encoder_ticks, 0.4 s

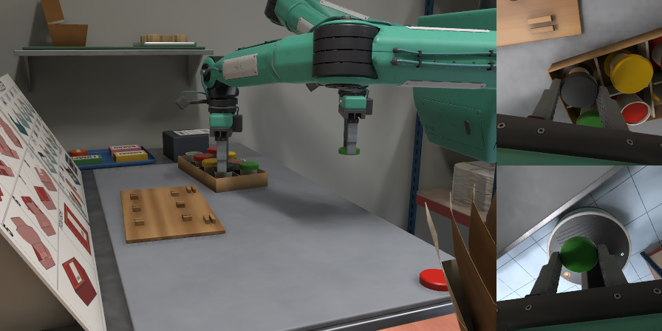R joints 114 28 -110 139 -82 69 -60, 336 -82 102, 0 0 -100, -24 -97 0, 48. L joints 93 -2 -99 67 96 -83 56, 628 -115 66, 0 0 -100, -22 -98 0, 48. Torso joints 520. Base. Camera 770 993 332, -17 -96 -23, -98 18 0
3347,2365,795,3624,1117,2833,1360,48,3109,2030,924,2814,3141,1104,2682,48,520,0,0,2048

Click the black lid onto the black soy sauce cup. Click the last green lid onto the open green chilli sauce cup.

3346,2366,794,3622,1118,2833,1356,37,3095,2028,919,2807,3132,1112,2678,38,520,0,0,2048
